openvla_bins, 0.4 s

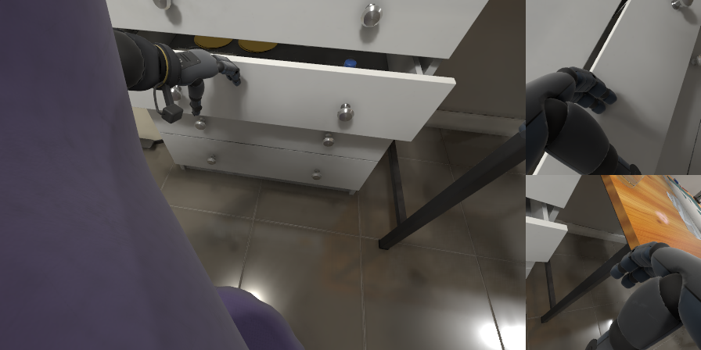R 256 -64 205, 0 54 84, 82 -48 31, 83, tips 17 -11 104, 26 92 107, 7 92 107. L -96 -163 488, 7 22 97, -71 69 -11, 83, tips 17 11 104, 26 -91 107, 7 -91 107. Camera 414, 0 -54 -84

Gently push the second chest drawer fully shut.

128 128 128 128 128 128 255 128 128 128 128 128 128 128 128 128 134 103 144 128 128 128 255 128 128 128 128 128 128 128 128 127
